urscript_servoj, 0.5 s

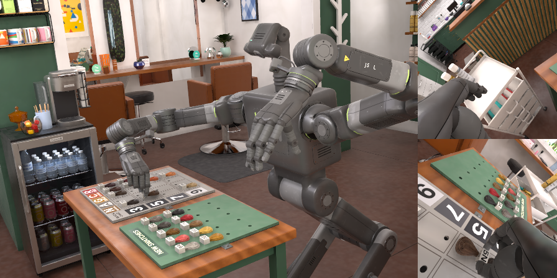R joints 79 56 -69 95 111 -75 -56, 472 -219 888, 0 0 -100, 1 100 0, 9, tips 17 30 124, 16 63 125, 7 45 63, -11 43 56, -22 42 51. L joints 3 111 30 98 105 -76 19, 440 433 1149, 0 0 -100, -100 0 0, 96, tips 15 12 123, 21 -106 124, 4 -106 125, -13 -107 122, -28 -104 102. Torso joints 226. Base. Camera 1007 1127 1430, -50 -83 -26, -84 53 -8
servoj([1.3702, 0.9822, -1.2007, 1.6537, 1.9375, -1.3100, -0.9729]) # right
rq_move(230) # right
set_thumb([0.017, 0.030, 0.124]) # right
set_index([0.016, 0.063, 0.125]) # right
set_middle([0.007, 0.045, 0.063]) # right
set_ring([-0.011, 0.043, 0.056]) # right
set_little([-0.022, 0.042, 0.051]) # right
servoj([0.0440, 1.9441, 0.5224, 1.7147, 1.8265, -1.3207, 0.3310]) # left
rq_move(0) # left
set_thumb([0.015, 0.012, 0.123]) # left
set_index([0.021, -0.106, 0.124]) # left
set_middle([0.004, -0.106, 0.125]) # left
set_ring([-0.013, -0.107, 0.122]) # left
set_little([-0.028, -0.104, 0.102]) # left
set_torso([0.226])
set_base([0.000, 0.000, 0.0000])

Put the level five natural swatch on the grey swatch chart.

servoj([1.3732, 0.9822, -1.2369, 1.6452, 1.9426, -1.2856, -0.9919]) # right
rq_move(255) # right
set_thumb([0.018, 0.046, 0.119]) # right
set_index([0.018, 0.048, 0.120]) # right
set_ring([-0.011, 0.043, 0.055]) # right
set_little([-0.021, 0.041, 0.051]) # right
servoj([0.0418, 1.9431, 0.5211, 1.7162, 1.8250, -1.3183, 0.3317]) # left
set_torso([0.227])
